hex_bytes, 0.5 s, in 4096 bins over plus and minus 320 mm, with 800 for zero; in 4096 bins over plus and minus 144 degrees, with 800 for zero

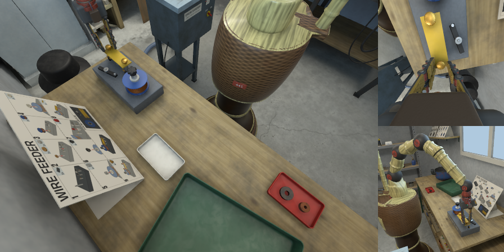R -342 544 649, 0 100 0, -80 0 -60, 34. Camera 1438, 2 90 44, 100 -2 0

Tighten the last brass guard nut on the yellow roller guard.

8038007FF7FF7FF6BEE53
